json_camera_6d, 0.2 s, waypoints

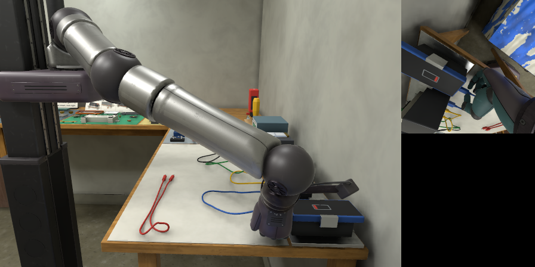R 165 170 628, 13 0 99, -6 100 0, 5, tips 17 33 107, 18 62 108, 7 43 74, -10 41 65, -21 39 58. Base. Camera 377, 0 -96 -27
{"arm": {"position": [0.165, 0.170, 0.628], "rotation": [0.990, 0.059, -0.126, -0.059, 0.998, 0.004], "gripper": 0.005, "thumb": [0.017, 0.033, 0.107], "index": [0.018, 0.062, 0.108], "middle": [0.007, 0.043, 0.074], "ring": [-0.010, 0.041, 0.065], "little": [-0.021, 0.039, 0.058]}, "base": [0.000, 0.000, 0.000]}

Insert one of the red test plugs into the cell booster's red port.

{"arm": {"position": [0.164, 0.169, 0.623], "rotation": [0.990, 0.059, -0.126, -0.059, 0.998, 0.004], "gripper": 0.005, "thumb": [0.017, 0.032, 0.107], "index": [0.018, 0.062, 0.108], "middle": [0.007, 0.043, 0.074], "ring": [-0.010, 0.041, 0.066], "little": [-0.022, 0.039, 0.059]}, "base": [0.000, 0.000, 0.001]}
